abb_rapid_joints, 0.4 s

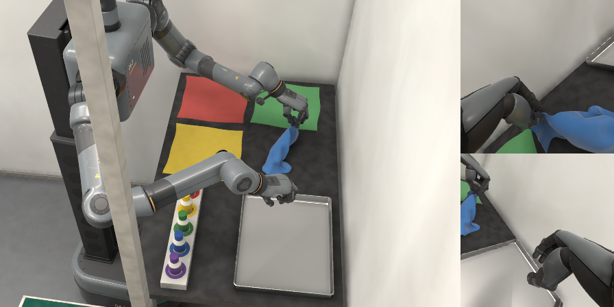R joints 20 61 -29 114 55 -48 12, 598 -215 207, 15 10 -98, 83 53 18, 30, tips 17 24 124, 26 70 125, 6 70 125, -13 41 66. L joints 11 28 -27 106 4 -63 38, 601 192 126, 16 -1 -99, -99 1 -16, 0, tips 15 -36 124, 24 -50 125, 6 -50 124, -14 -42 56. Torso joints 742. Base. Camera 650 -1233 1492, -13 66 -74, 98 22 2
T_ROB_R: MoveAbsJ [20.4,61.0,-28.8,114.5,54.8,-48.0,12.0], vmax, fine, tool0;
T_ROB_R: g_MoveTo 30.1;
T_ROB_R: Set_thumb [16.7,23.5,123.5];
T_ROB_R: Set_index [25.6,70.3,124.6];
T_ROB_R: Set_middle [5.6,69.9,124.7];
T_ROB_R: Set_ring [-13.2,40.7,66.2];
T_ROB_L: MoveAbsJ [10.7,28.0,-26.6,106.3,3.9,-63.1,38.3], vmax, fine, tool0;
T_ROB_L: g_MoveTo 0.0;
T_ROB_L: Set_thumb [15.0,-36.2,123.9];
T_ROB_L: Set_index [23.7,-49.8,124.7];
T_ROB_L: Set_middle [5.6,-49.8,123.7];
T_ROB_L: Set_ring [-13.5,-42.4,56.1];
Set_torso [741.5];
Set_base [0.0,0.0,0.0];

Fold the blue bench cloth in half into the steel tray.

T_ROB_R: g_MoveTo 29.8;
T_ROB_R: Set_thumb [16.6,23.6,123.5];
T_ROB_R: Set_index [26.1,70.8,124.7];
T_ROB_R: Set_middle [5.6,69.8,124.7];
T_ROB_R: Set_ring [-13.3,40.9,67.0];
T_ROB_L: MoveAbsJ [11.3,29.4,-25.5,100.9,9.1,-61.1,35.3], vmax, fine, tool0;
T_ROB_L: g_MoveTo 0.4;
T_ROB_L: Set_thumb [20.7,-65.9,110.6];
T_ROB_L: Set_index [22.7,-33.6,117.6];
T_ROB_L: Set_middle [5.6,-39.1,116.8];
T_ROB_L: Set_ring [-13.4,-42.1,56.9];
